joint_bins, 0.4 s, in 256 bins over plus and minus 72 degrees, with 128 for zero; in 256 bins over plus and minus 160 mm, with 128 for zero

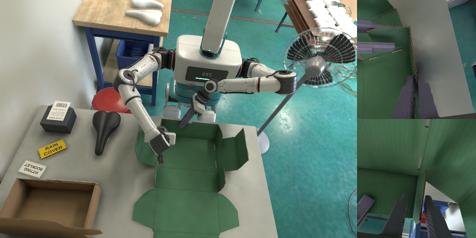R joints 108 27 -118 72 -41 112 40, 388 -202 874, -69 0 -72, 0 -100 0, 30. L joints 123 11 -106 127 -100 50 30, 337 -97 867, 32 -42 -85, -94 0 -35, 7. Torso joints 216. Base. Camera 952 -205 1781, -58 8 -81, -3 99 12

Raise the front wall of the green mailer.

148 138 137 148 110 111 127 143 121 135 132 113 155 129 98 11 128 128 128 128
